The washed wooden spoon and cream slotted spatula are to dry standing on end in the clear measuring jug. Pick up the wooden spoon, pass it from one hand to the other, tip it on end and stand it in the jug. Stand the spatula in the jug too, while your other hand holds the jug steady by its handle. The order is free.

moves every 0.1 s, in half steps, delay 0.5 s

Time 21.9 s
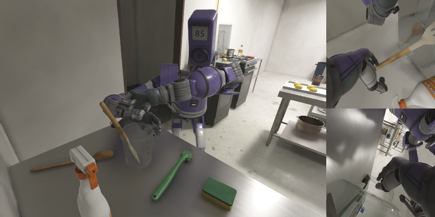C527 R495603399562528427573514567006t515533625i521555626m504554625r487552622e439607484 L470565368446522418584503446025t516481606i516425607m506456574r490460566e578547433

L504494505
hold
L500500500
hold
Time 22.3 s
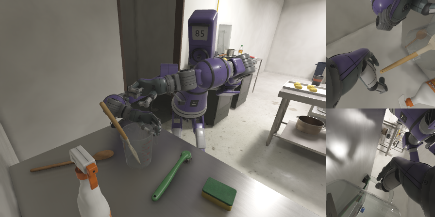C527 R495603399562528427573514567006t515533625i521555626m504554625r487552622e439607484 L476557376446521419584503445025t516481606i516425607m506456574r490460566e587538434

Rt500506498i500497499m501500500r500498499
Rt500502500i500499500m501500500r500499500
Rt500499500i500501500m500501500r500501500
Rt500499500i500501500m499502500r500502500
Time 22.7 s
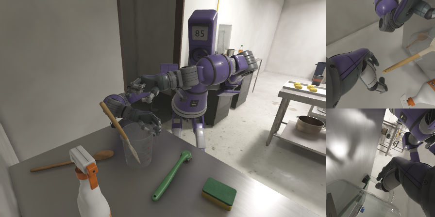C527 R495603399562528427573514567007t515533625i521555626m504554625r487552622e439607484 L477555378446522419583503445025t516481606i516425607m506456574r490460566e589536435

Rt500498500i500502500m499502500r500502500
Rt500497500i500503500m500503500r500503500
Rt500494500i500508500m500508500r500508500
Rt500496500i500508500m500509500r501510499
Rt500499500
Rr500506500
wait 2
Rr500501500
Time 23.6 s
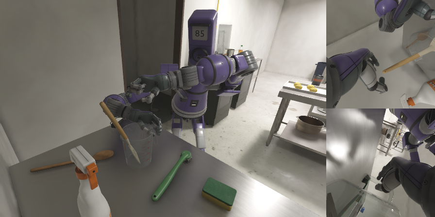C527 R495603399562528427573514567015t515529625i521559626m504558625r487556622e439607484 L477556378446522419583503445025t516481606i516425607m506456574r490460566e589536435

hold
R498500501
R496498506
R490494513
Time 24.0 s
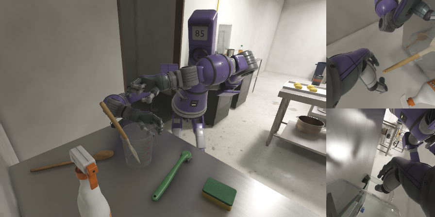C527 R495603399562528427573514567023t515528625i521565626m504565625r487565622e439607484 L477556378446522419583503445025t516481606i516425607m506456574r490460566e589536435

R481492523
R474488532
R468486539
R467484541
R466484539
R472488533
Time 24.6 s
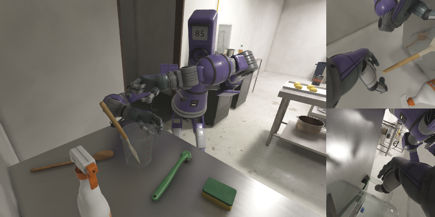C527 R494603400562528427573514567023t515528625i521565626m504565625r487566622e439606486 L477556378446522419583503445025t516481606i516425607m506456574r490460566e589536435

R479492523e499500518
R487494516
hold
hold
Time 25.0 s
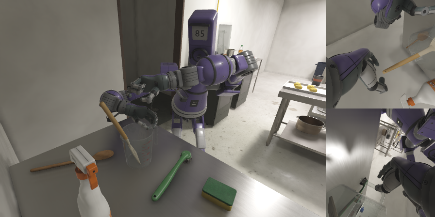C527 R488600408562528426573514567023t515528625i521565626m504565625r487566622e437605493 L477556378446522419583503445025t516481606i516425607m506456574r490460566e589536435

hold
hold
Rt500495500i499507501m501495497r500498499
Rt500483502i498521502m501483484r501487491
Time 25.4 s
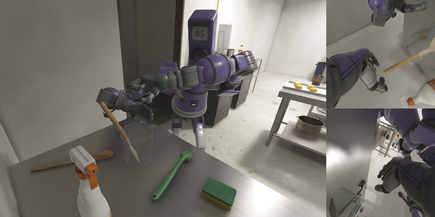C527 R483598413562528427573514567023t515528625i521565626m504565625r487566622e437606497 L477556378446522419583503445025t516481606i516425607m506456574r490460566e589536435

Rt500469500i496533500m502480467r502474472
Rt501468498i495530497m502485460r502477456
Rt501475496i496520495m501496469r501489459
Rm500498484r501500475
Rm500498493r501500490
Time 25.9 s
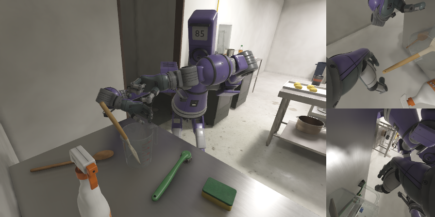C527 R483598414562528427573514567025t515526625i521569626m504563624r488565621e437606497 L477556378446522419583503445025t516481606i516425607m506456574r490460566e589536435

Rm500499495r500500494
hold
hold
Li500500501
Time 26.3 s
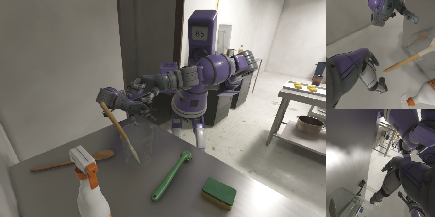C527 R483598414562528427573514567066t515491624i516600626m506545580r490540575e437606497 L477556378446522419583503445025t516481606i516425607m506456574r490460566e589536435

Lt500502504i500497506m500500505r500500501
Lt502509513i500488515m499497521r500502513
Lt501520517i501476516m498476542r499489539
Lt497527513i503474510m498445545r498453554
